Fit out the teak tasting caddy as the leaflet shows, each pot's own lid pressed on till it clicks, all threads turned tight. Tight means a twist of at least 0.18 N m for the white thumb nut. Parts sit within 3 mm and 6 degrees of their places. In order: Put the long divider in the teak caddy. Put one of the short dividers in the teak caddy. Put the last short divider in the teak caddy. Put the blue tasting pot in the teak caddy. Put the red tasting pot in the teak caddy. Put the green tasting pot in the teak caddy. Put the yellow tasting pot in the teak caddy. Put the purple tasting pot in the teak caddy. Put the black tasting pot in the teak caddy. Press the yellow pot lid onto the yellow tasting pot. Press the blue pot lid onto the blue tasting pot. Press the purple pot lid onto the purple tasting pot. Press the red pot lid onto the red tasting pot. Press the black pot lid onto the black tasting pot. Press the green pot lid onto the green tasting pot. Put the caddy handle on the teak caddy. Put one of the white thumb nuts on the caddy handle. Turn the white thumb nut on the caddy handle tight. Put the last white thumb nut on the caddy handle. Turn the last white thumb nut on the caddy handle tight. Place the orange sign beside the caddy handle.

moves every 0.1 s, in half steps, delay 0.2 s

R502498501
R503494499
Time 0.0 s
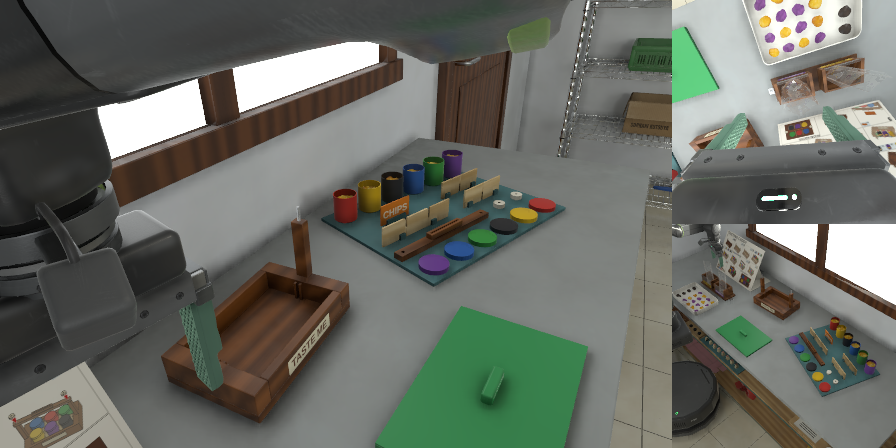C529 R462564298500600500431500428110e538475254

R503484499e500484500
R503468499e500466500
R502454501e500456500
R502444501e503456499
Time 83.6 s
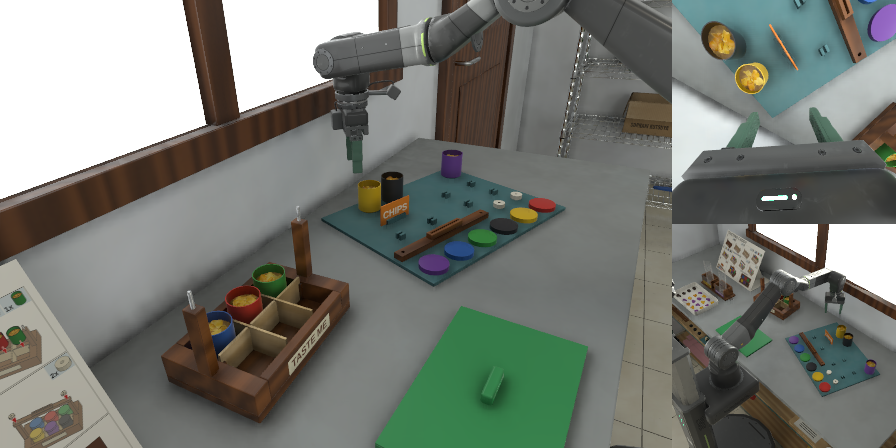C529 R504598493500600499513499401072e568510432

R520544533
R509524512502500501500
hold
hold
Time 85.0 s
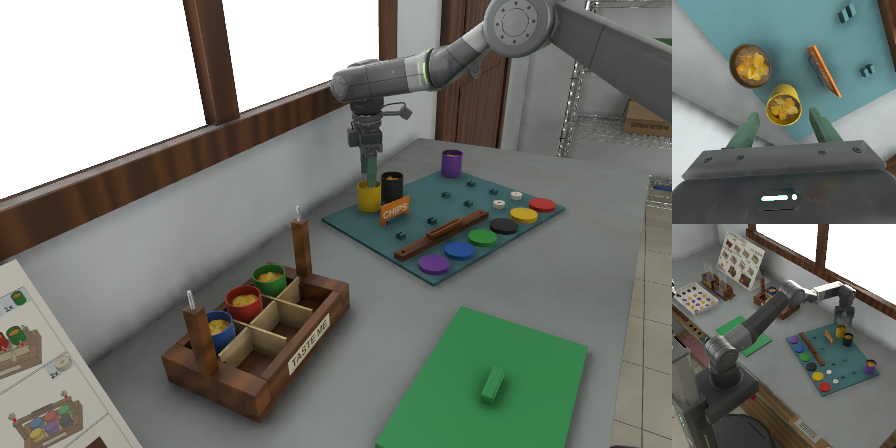C529 R511612507500600500513500401072e569521442

R503530499
R501522498
R501508498
hold
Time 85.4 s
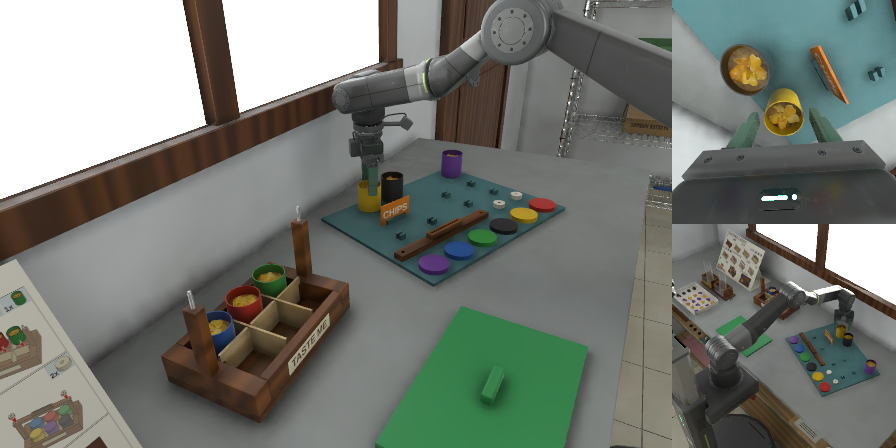C529 R512619507500600500513500401072e569524442

R503500499500500500480
hold
hold
hold
hold
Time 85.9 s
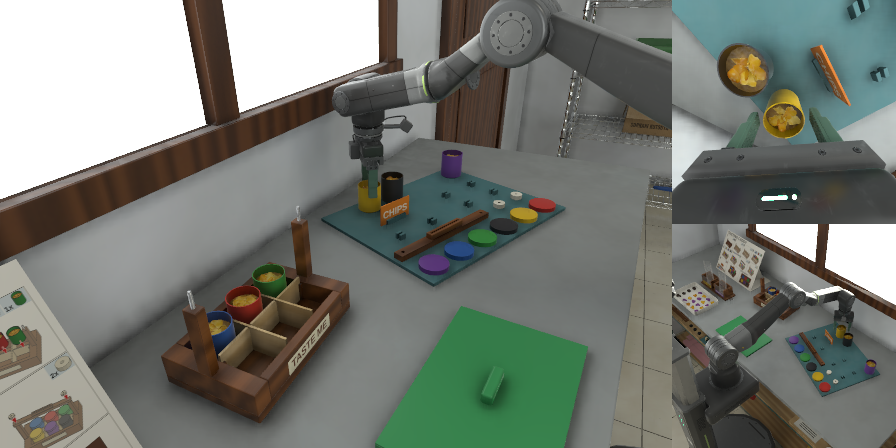C529 R512619507500600500513500401072e569525442

hold
hold
R501498498500500500496
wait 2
R501474496
R501448496
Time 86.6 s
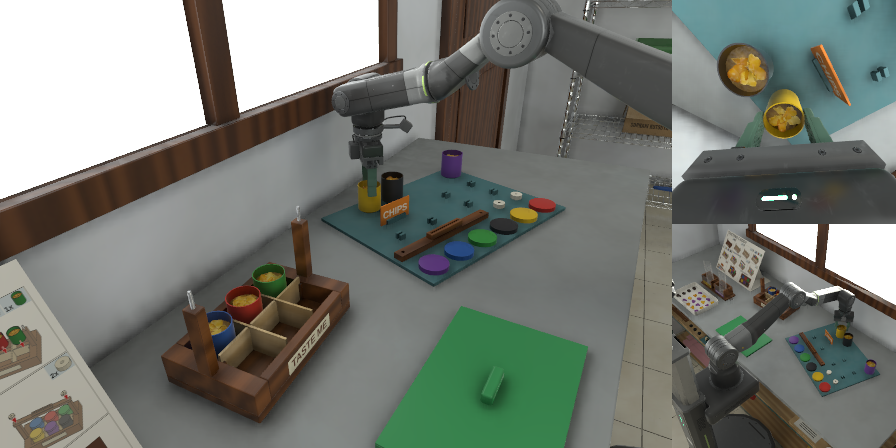C529 R512619507500600500513500401055e569525442

R503424499
R503416497
R500422487
R500438470
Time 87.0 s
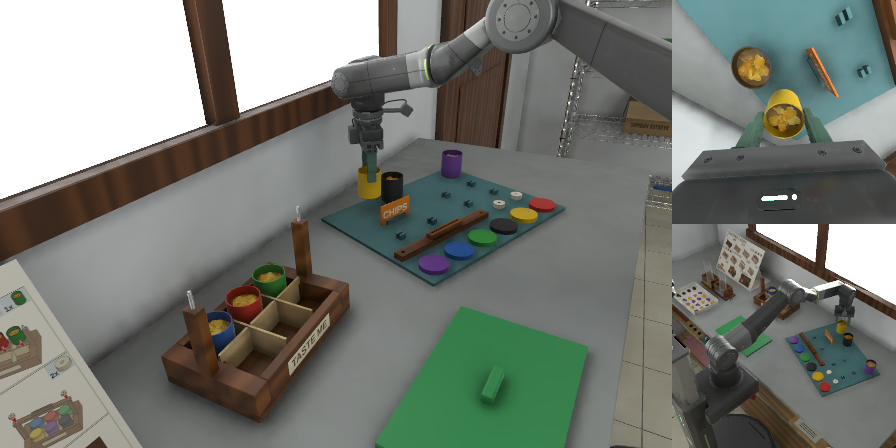C529 R512608507500600500513500401055e570520441

R498448440
R496448409
R492450387
R488456379
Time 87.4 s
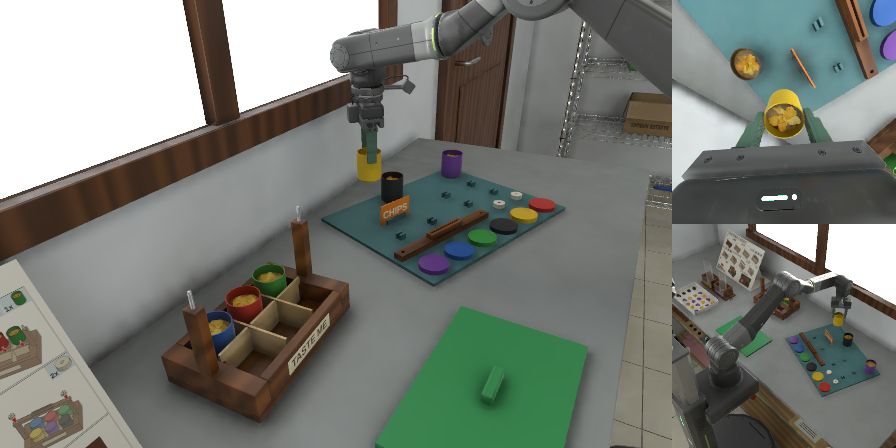C529 R511595498500600500513500401055e572508436

R485462376
R481466374
R477468375
R472472375
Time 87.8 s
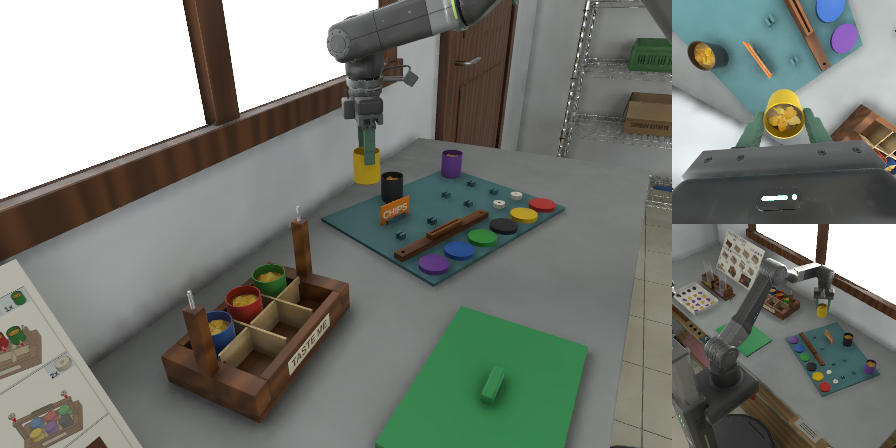C529 R508586471500600500513500401055e575491420

R468476376
R463480377
R458482379
R456486380
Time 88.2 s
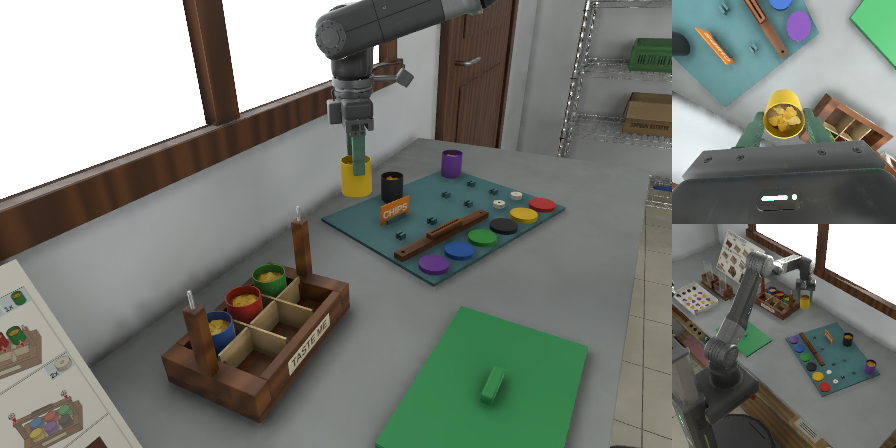C529 R501580441500600500513500401055e575482402

R451490381
R448494384
R443500386
R440506387
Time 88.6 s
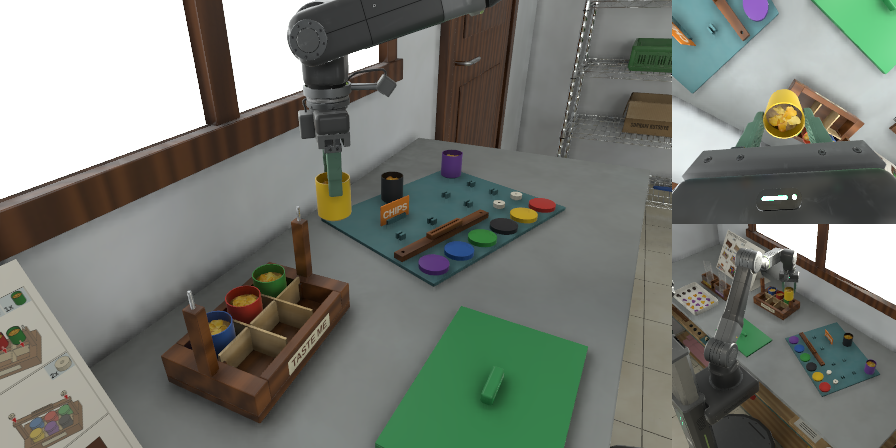C529 R490578415500600500513500401055e571483389

R435514390
R433522395
R433538402
R437552409
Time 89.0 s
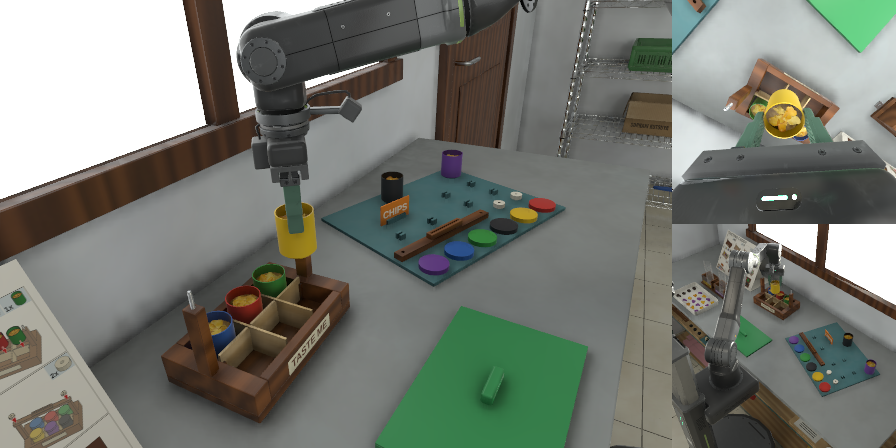C529 R477580394501600500513500401055e565490380

R449568429
R462578451
R479570476
R494552492
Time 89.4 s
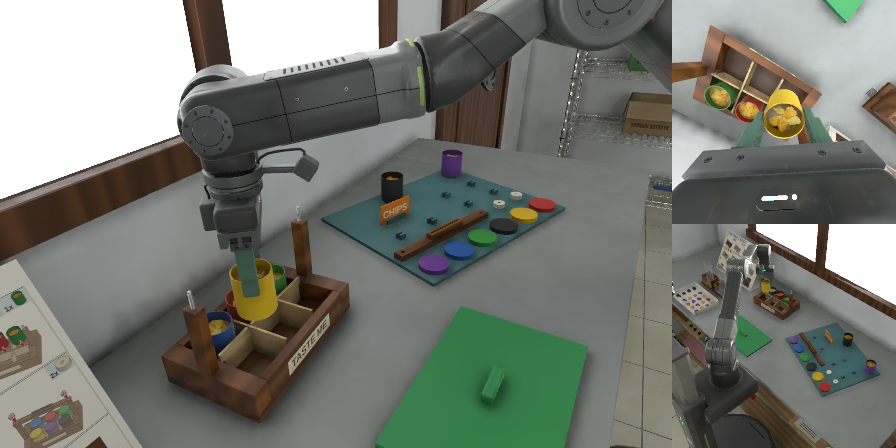C529 R463595375501600500513500401055e553512368

R503526499
hold
hold
hold
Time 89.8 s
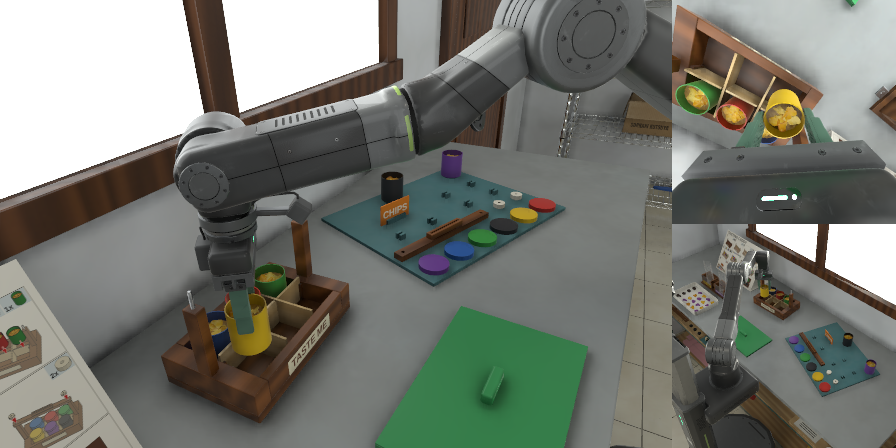C529 R462603374500600500513500401055e551516368

hold
hold
R503498503
R505498504
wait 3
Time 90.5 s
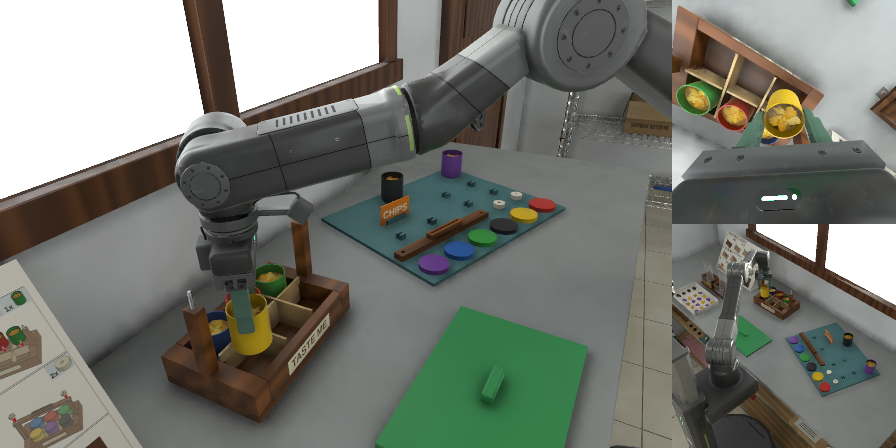C529 R463603374500600500513500401055e551516368

R502514501
R502532501
R502546501
R502546501
R504542499
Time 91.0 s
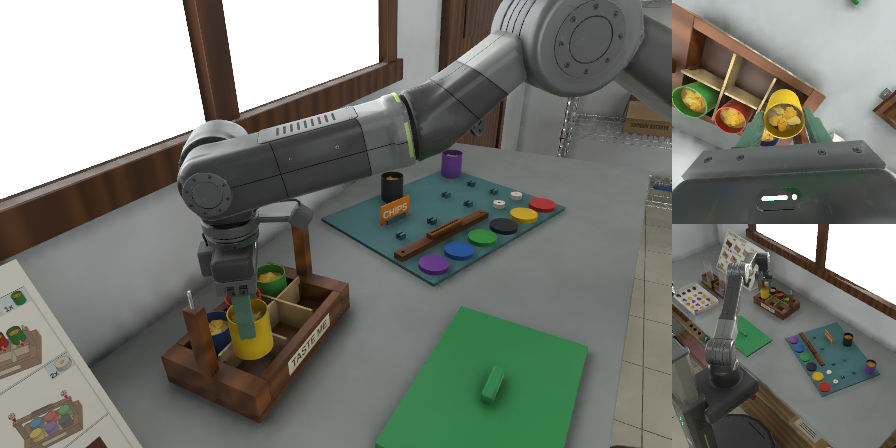C529 R462608374500600500513500401055e550519368

R504534499
R504520501
R502506501
hold
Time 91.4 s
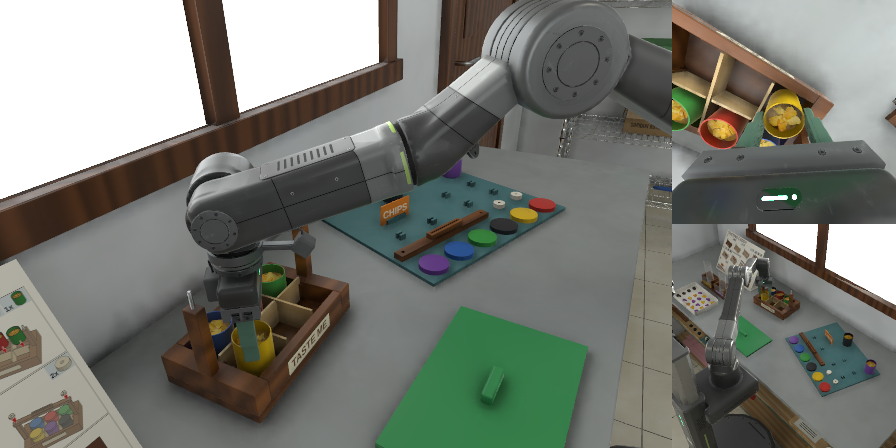C529 R463616374500600500513500401055e548522368

hold
R502498501500500500510
hold
hold
hold
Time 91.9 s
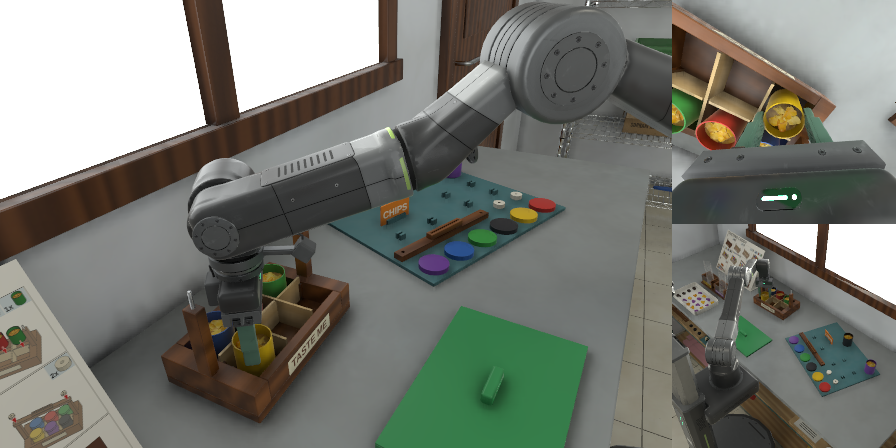C529 R462617374500600500513500401055e548523368

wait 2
R504476501
R507456505
R521452518
R542462538499500502507
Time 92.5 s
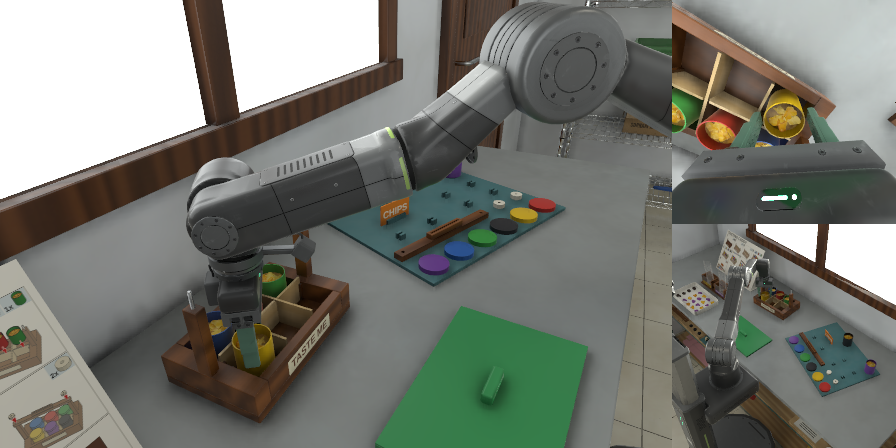C529 R462616374501600500513500401065e549522368

R564468565
R580472584
R587478595
R590482598
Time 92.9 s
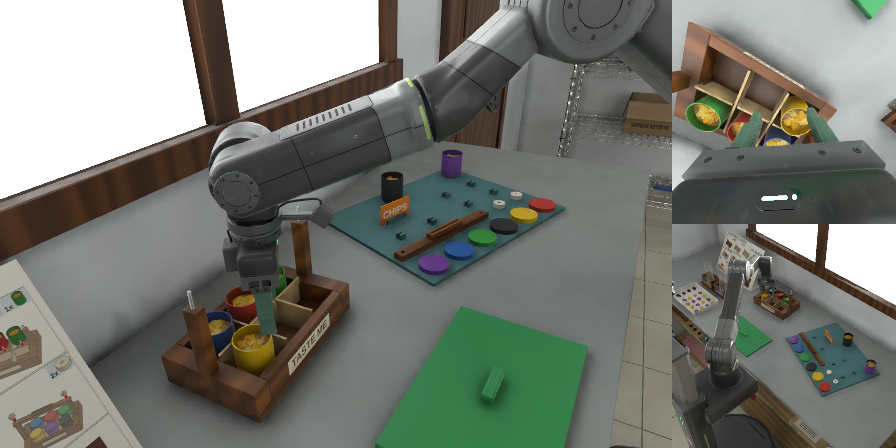C529 R470607382499600500513500401065e554508372

R590486600
R589488602
R586492605
R583492606
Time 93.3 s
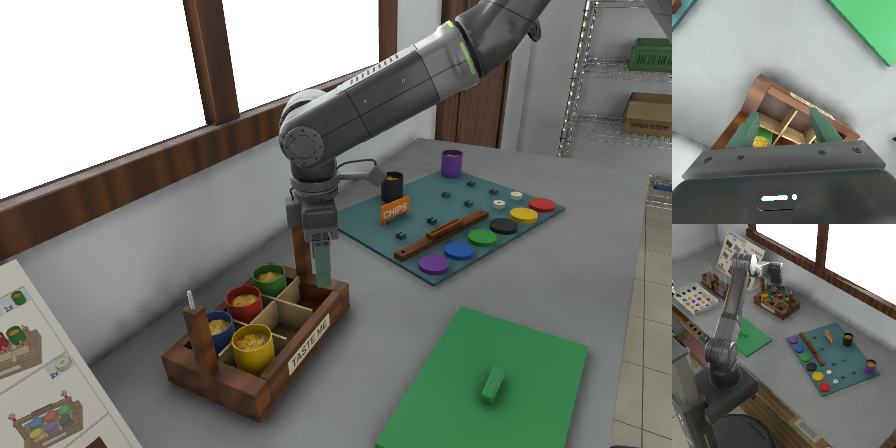C529 R491603406499600499513499401072e566490387

R583494606
R581494607
R580496609
R577496610
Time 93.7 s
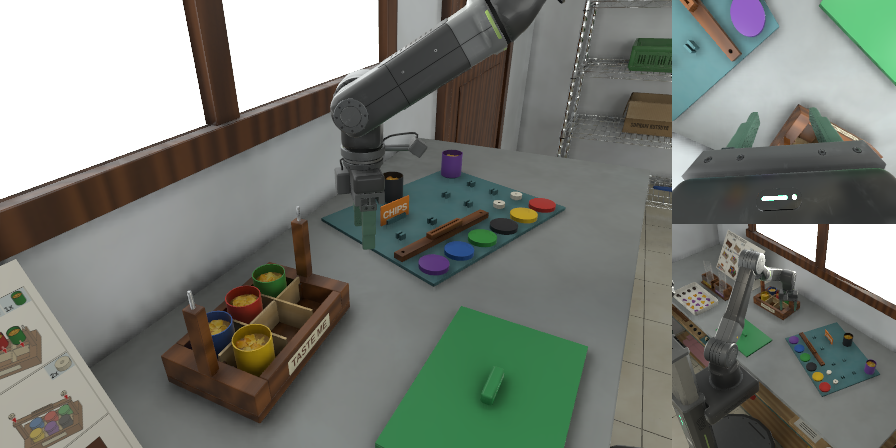C529 R507602426499600499513499401072e572484396

R575498612
R572498613
R572500613
R570500614
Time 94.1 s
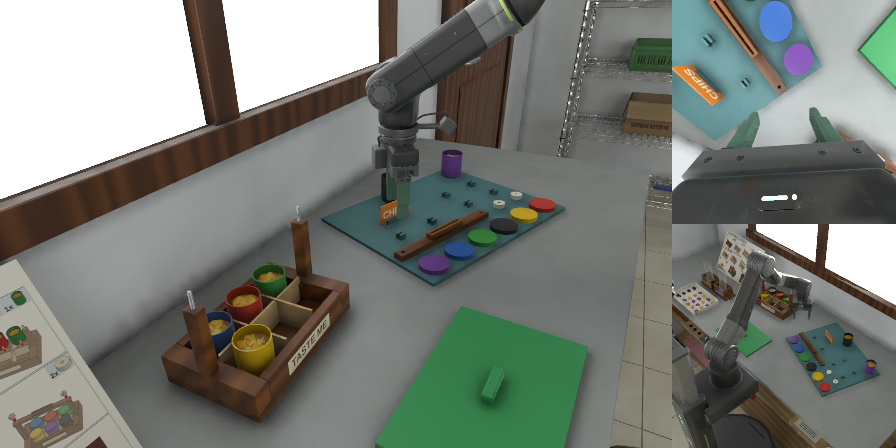C529 R525602453499600499513499401072e581481413

R567502615
R565502616
R563502616
R560502617
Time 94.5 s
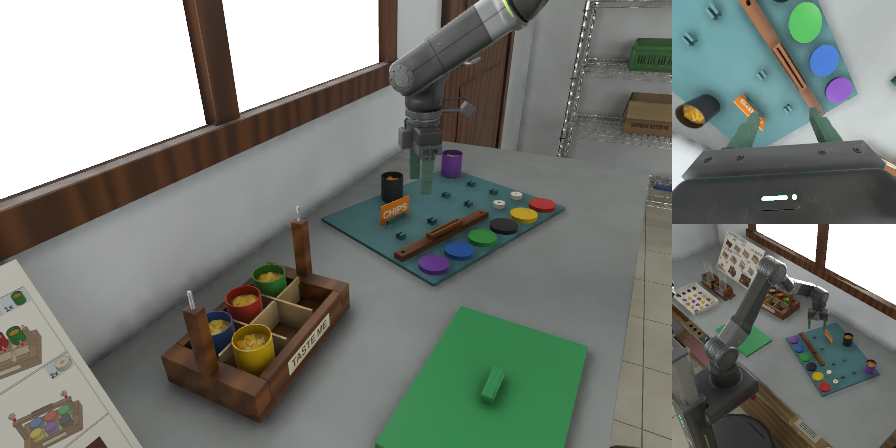C529 R540602479499600499513499401072e587484428

R560506619
R557506620
R555506619
R553508619
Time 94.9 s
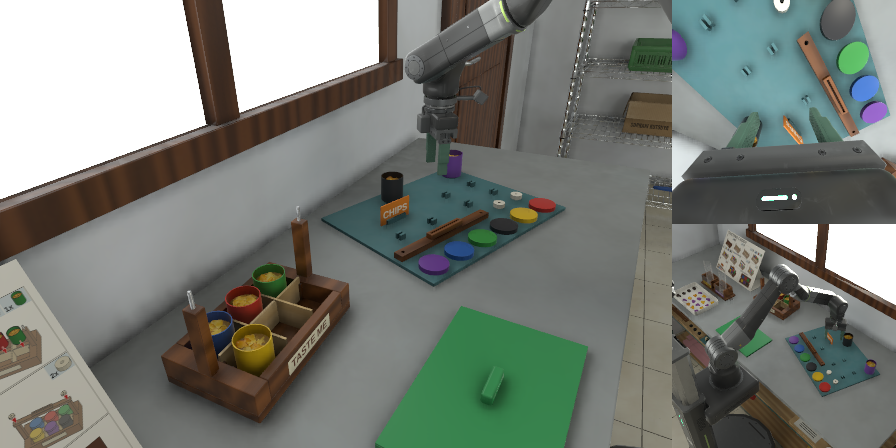C529 R553604505499600499513499401072e592491443

R551510620
R548512621
R544516615
R540518603
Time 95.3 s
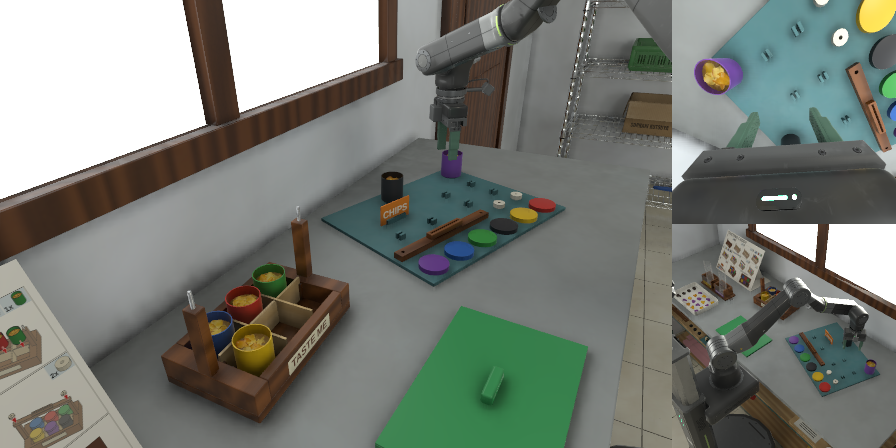C529 R563605528499600499513499401072e596501455

R529520578
R519520549
R507512522
hold
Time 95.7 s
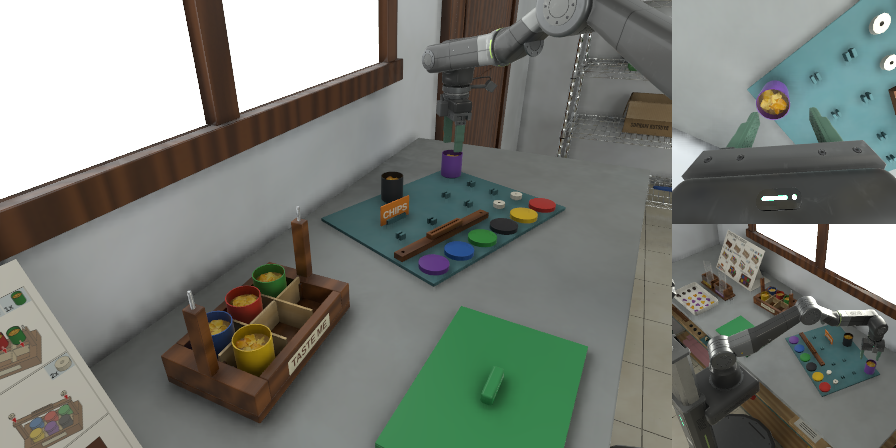C529 R571610552500600499513499401072e600524469

R501498498
hold
hold
hold
R499498496
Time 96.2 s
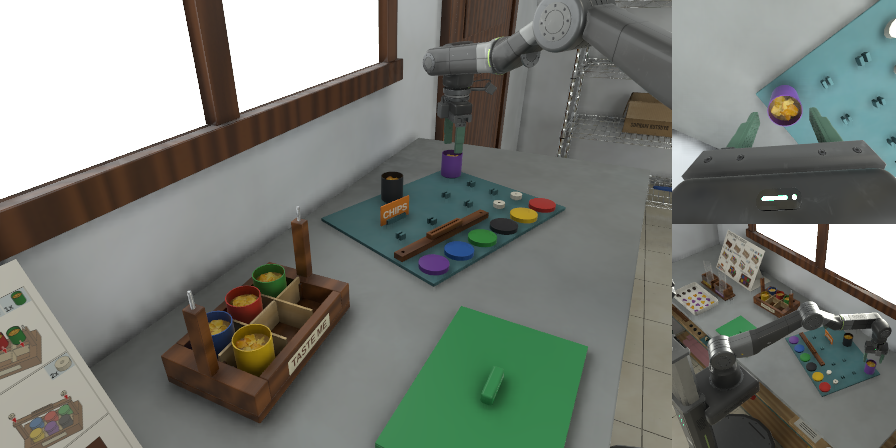C529 R572612554499600499513500401072e600525470

R498498493
hold
hold
hold
R501508498
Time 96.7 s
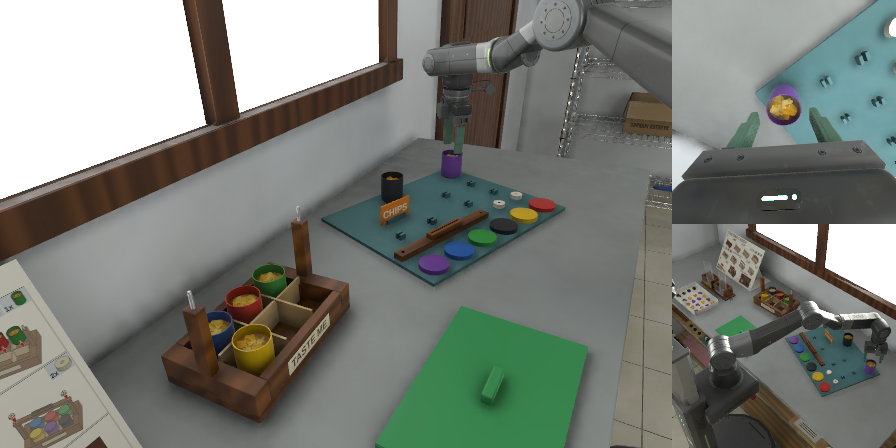C529 R572612553500600499513500401072e600525469

R503522497
R503530497
R501528496
R499518497
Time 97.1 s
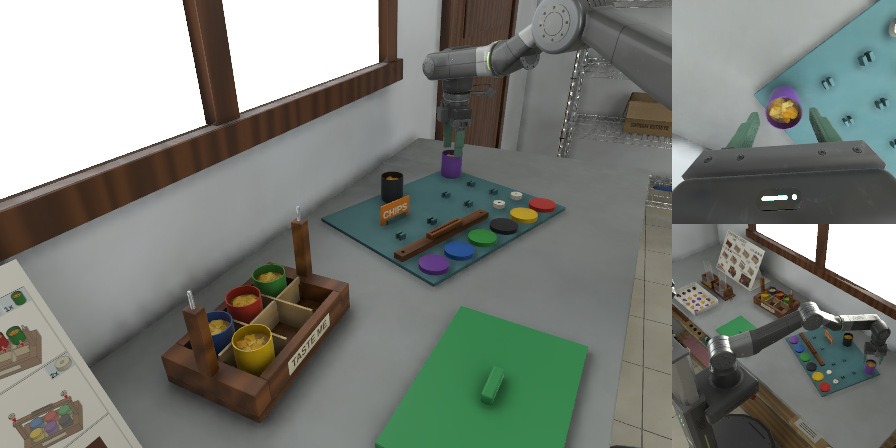C529 R572616553500600499513500401072e600527470

R501508498
R501502498
R501500496
R501498496503500499480
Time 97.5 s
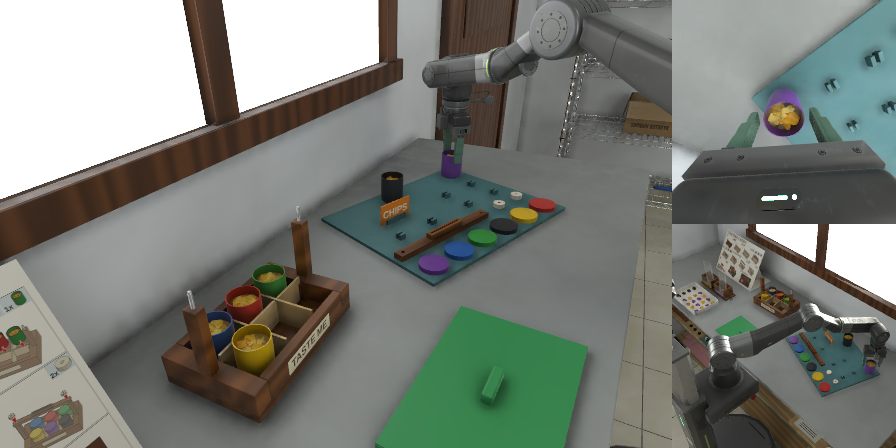C529 R572619553499600500513500401072e600528470

hold
R499496497500500500500
R501498498
hold
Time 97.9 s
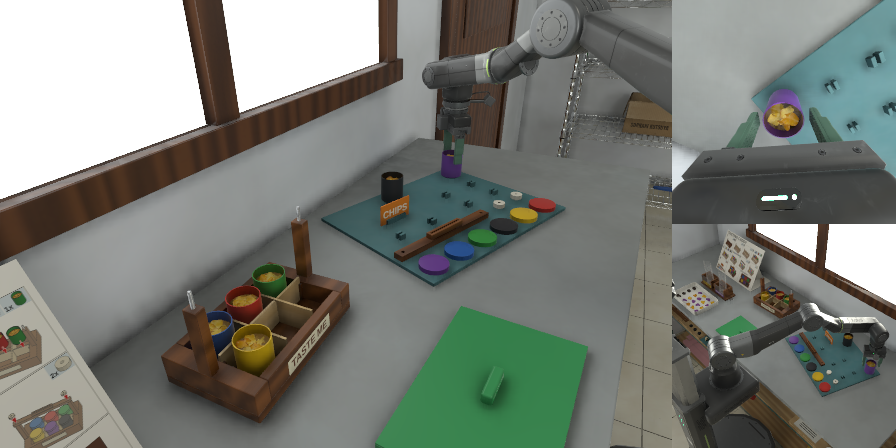C529 R572619553500600500513500401062e600528470

hold
hold
R501498496500500500496
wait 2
R496482488
R492466474
R482456443
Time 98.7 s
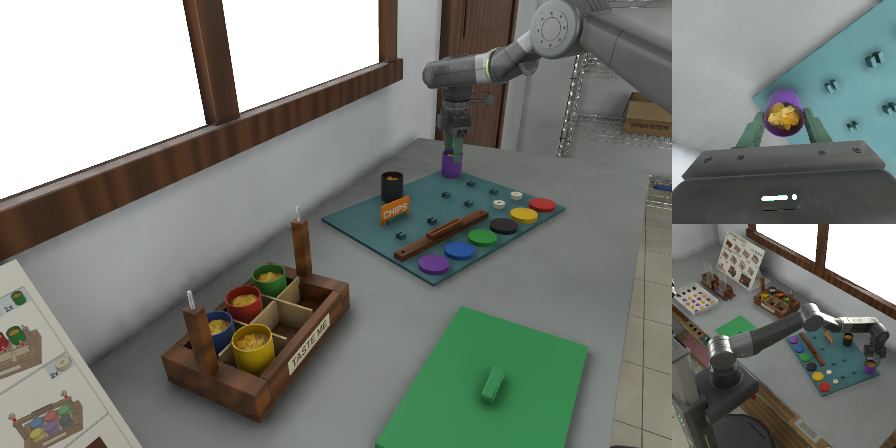C529 R572619553500600500513500401055e600527470

R473460414
R462464393
R459470383
R456474380
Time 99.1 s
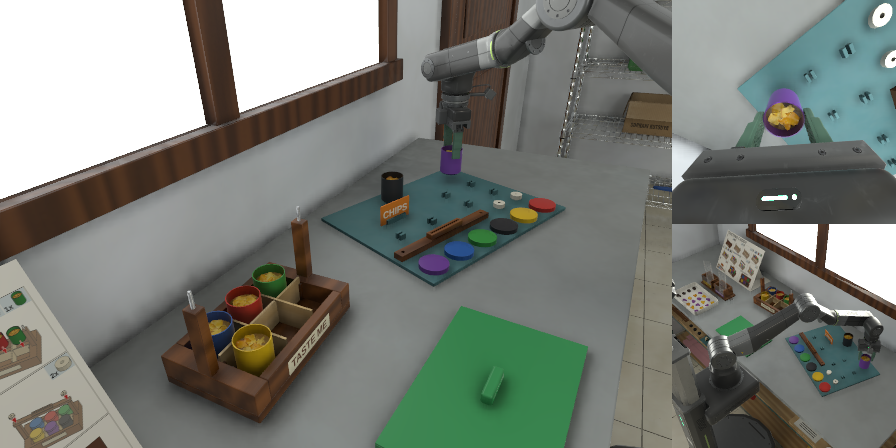C529 R567611539500600500513500401055e597508460

R454474379
R449478380
R447480381
R446482383
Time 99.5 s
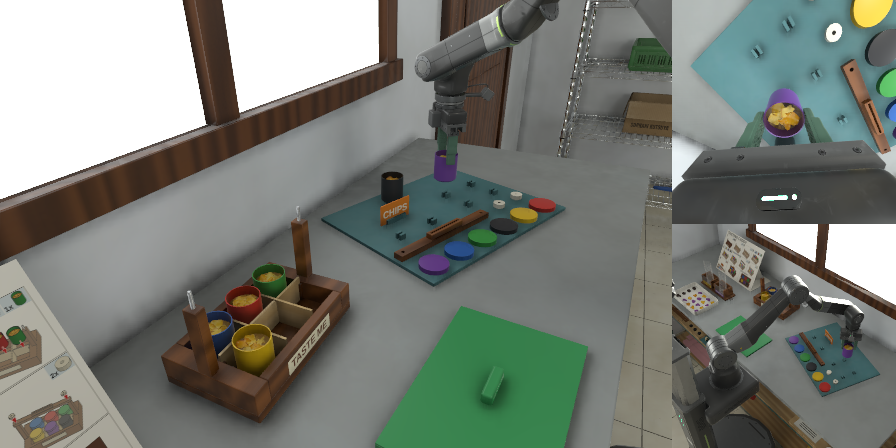C529 R559606517500600501513501401055e594495448

R444482382
R442484384
R439486385
R438486387
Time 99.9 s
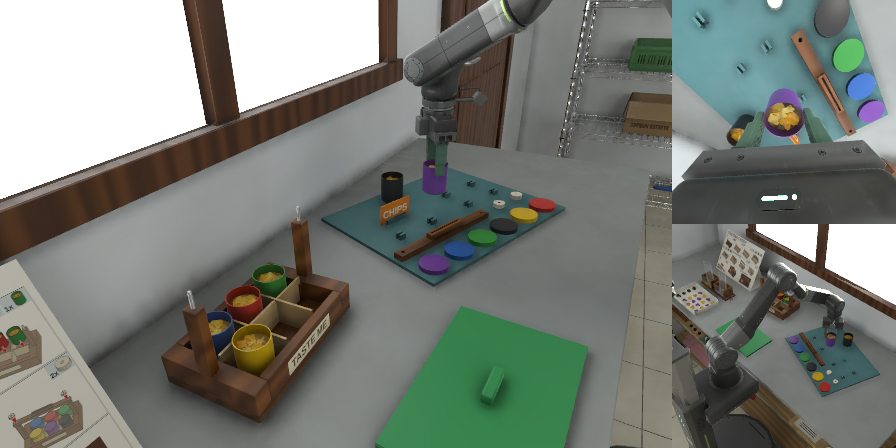C529 R545602488500600500513500401055e588484429

R436486388
R433488389
R431490390
R430490392
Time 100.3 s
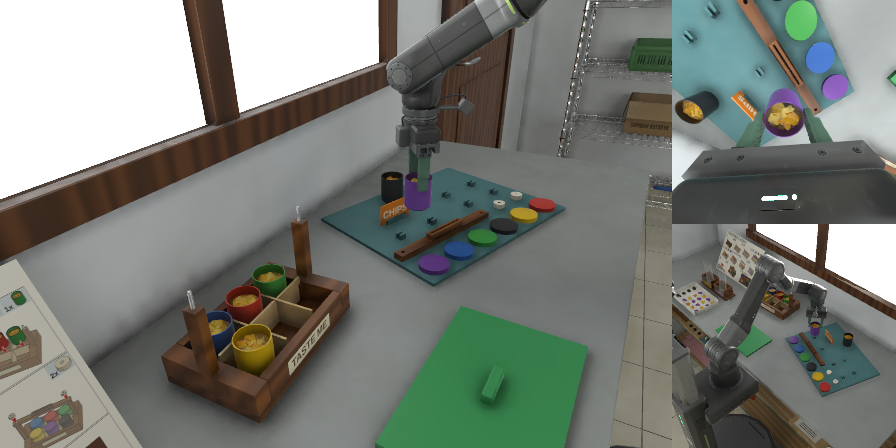C529 R531600464500600500513500401055e582480415

R428490393
R427492395
R424494397
R421494400
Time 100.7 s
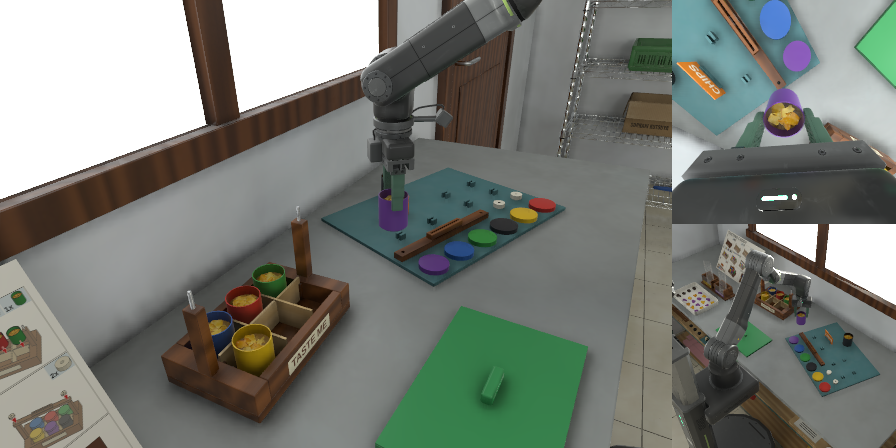C529 R515598441500600500513500401055e576481402

R421494400
R419496401
R417498405
R415500406
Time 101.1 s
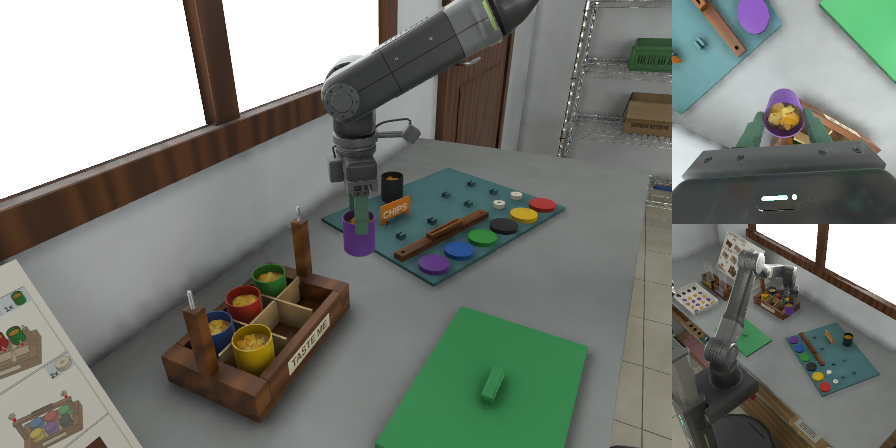C529 R498597418500600500513500401055e568487390

R416504408
R421508417
R431512431
R455520454
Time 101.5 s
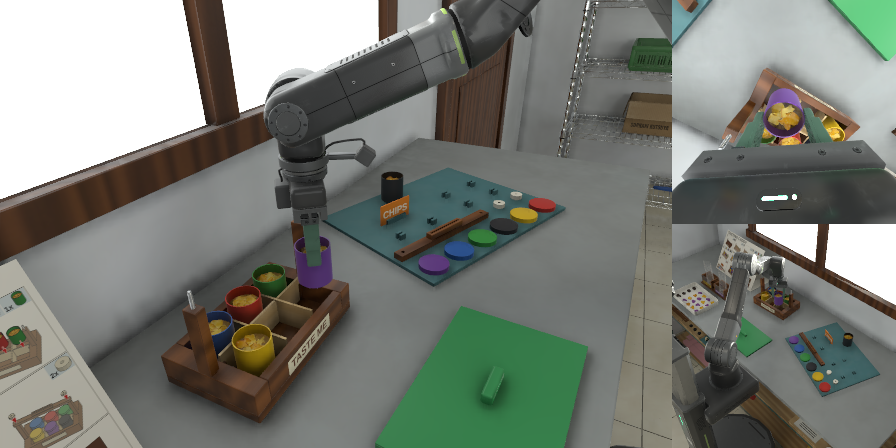C529 R479598398501600500513500401055e559499379

R476524477
R493516491
hold
hold
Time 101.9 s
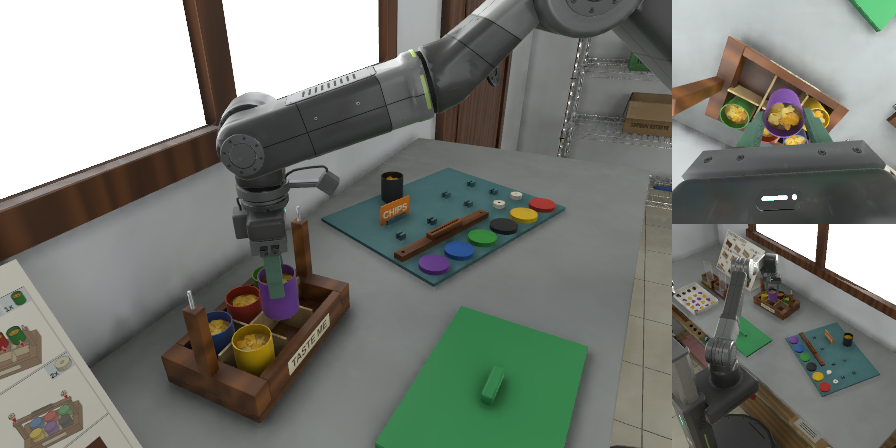C529 R470602389500600500513500401055e555506376

hold
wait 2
R505498504
hold
R505498504
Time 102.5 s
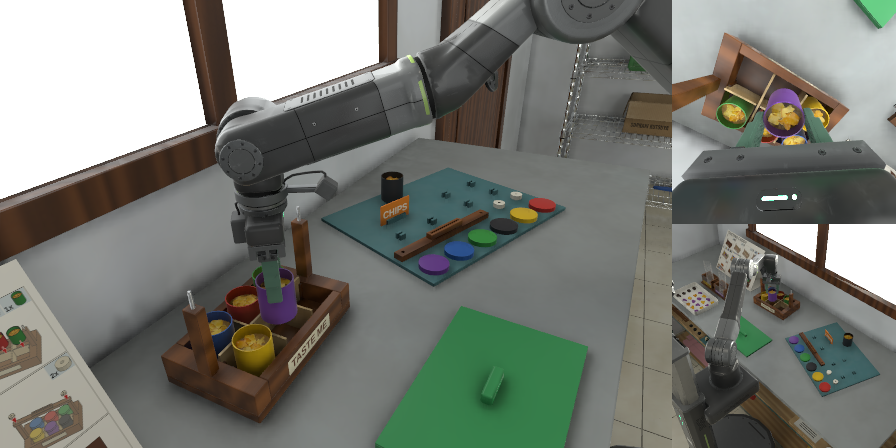C529 R470603389500600500513500401055e554507376

hold
hold
hold
R503514499
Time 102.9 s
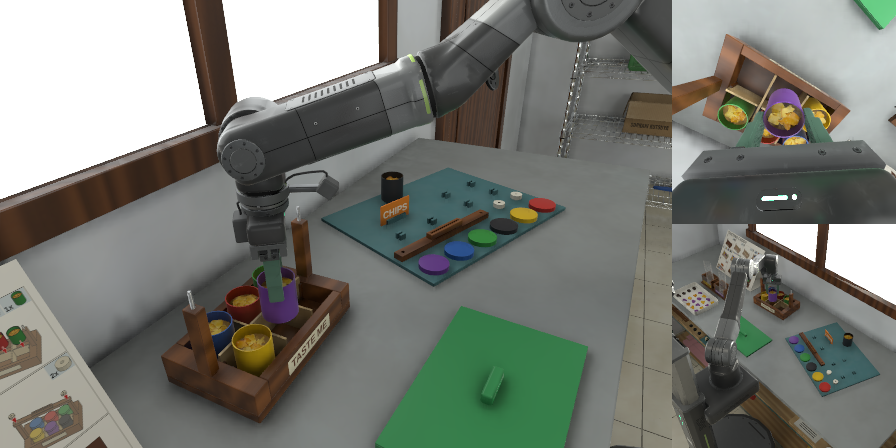C529 R470603390500600500513500401055e555507376

R503532499
R502544501
R502546501
R504544501
R504534501
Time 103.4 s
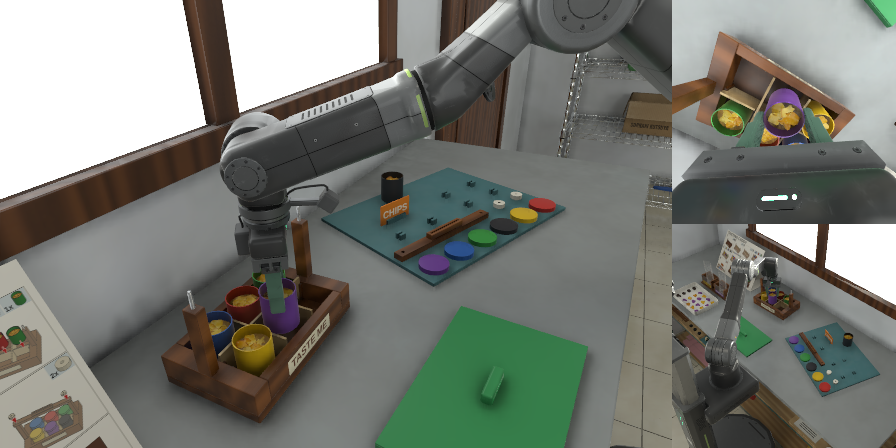C529 R470609390500600500513500401055e553510376

R504518501
hold
hold
R502498501500500500510
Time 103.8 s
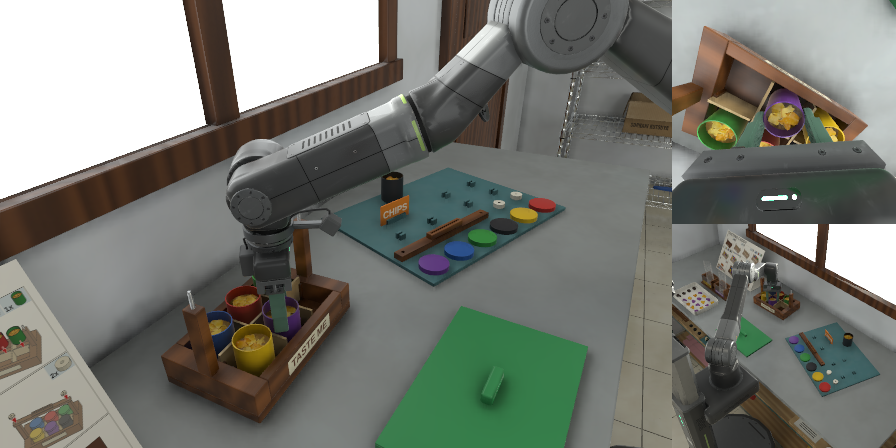C529 R471617390500600500513500401055e551514376

hold
hold
hold
hold
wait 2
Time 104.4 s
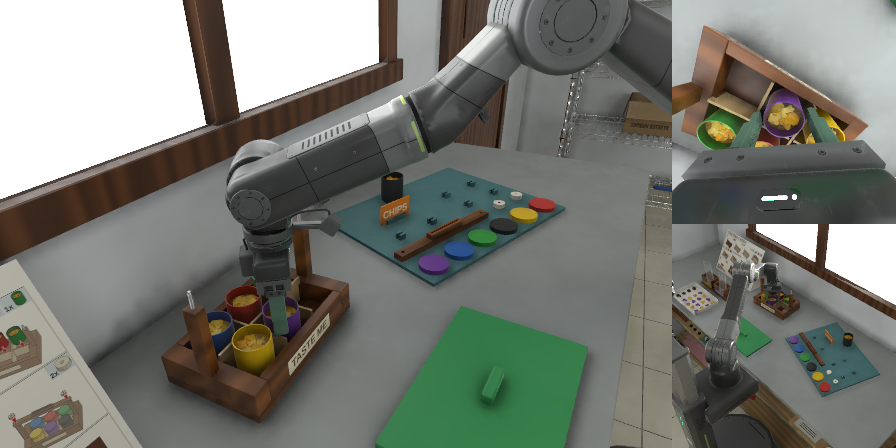C529 R471617390500600500513500401065e551514376

hold
R502474501
R504446501
R513416511499502502500
R525402524500506500507
R545402548500512500500
